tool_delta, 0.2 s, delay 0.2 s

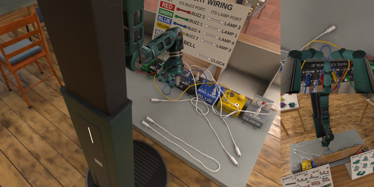R 141 697 780, -18 98 4, -46 -12 88, 23, tips 0 -20 136, 17 10 136, -17 10 136. Base. Camera 781, 0 70 71, 100 -1 0

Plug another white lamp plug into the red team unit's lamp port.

R522471525484529506499t500499500i500500500m500500500 B500500500
